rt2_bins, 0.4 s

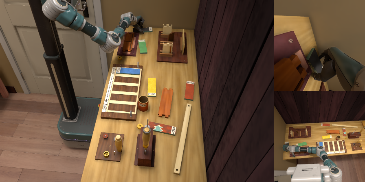R 457 329 13, 60 12 -79, -17 99 2, 37, tips 14 11 124, 15 82 126, 6 43 74, -10 40 66, -21 39 60. Base. Camera 549 -1275 1094, -5 67 -74, 100 8 0

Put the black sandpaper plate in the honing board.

0 128 128 128 128 128 128 183 128 134 128 128 121 127 128 128 128 128 128 128 128 128 128 128 128 128
